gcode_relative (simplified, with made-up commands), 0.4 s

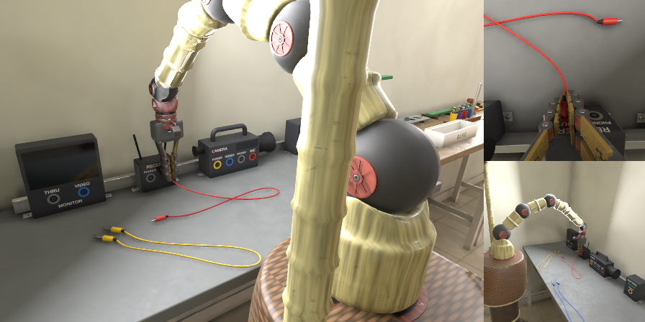R 751 33 65, 0 0 -100, -1 100 0, 10. Base. Camera -198 391 529, 76 -52 -39, -55 -83 2

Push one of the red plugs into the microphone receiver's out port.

G91 G1 X10.8 Y0.4 Z2.9 A-0.4 B-0.5 C0.1 S0.1
